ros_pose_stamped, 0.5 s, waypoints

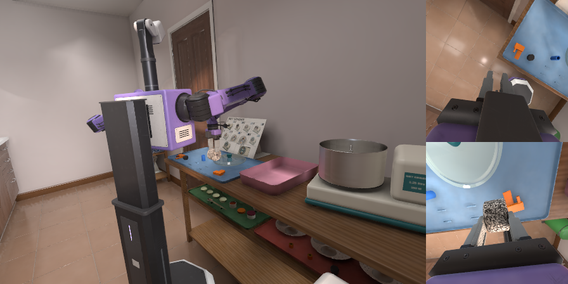R 405 -78 141, -1 1 -100, -32 -95 -1, 48. L 427 461 294, 34 0 -94, 0 -100 0, 20. Base. Camera -638 -767 463, 81 54 -22, 54 -84 -7
right_pose: {position: {x: 0.4052, y: -0.0782, z: 0.1406}, orientation: {x: -0.986, y: 0.165, z: 0.005, w: 0.004}}
right_gripper: {position: 0.0478}
left_pose: {position: {x: 0.4271, y: 0.4606, z: 0.2938}, orientation: {x: 0.985, y: -0.002, z: 0.175, w: 0.002}}
left_gripper: {position: 0.0197}
base: {forward: 0.0000, left: 0.0000, turn_left: 0.000}

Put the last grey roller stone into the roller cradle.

right_pose: {position: {x: 0.3797, y: -0.2871, z: 0.2198}, orientation: {x: -0.991, y: 0.130, z: 0.019, w: 0.002}}
right_gripper: {position: 0.0377}
left_pose: {position: {x: 0.4266, y: 0.4613, z: 0.2937}, orientation: {x: 0.985, y: -0.002, z: 0.175, w: 0.001}}
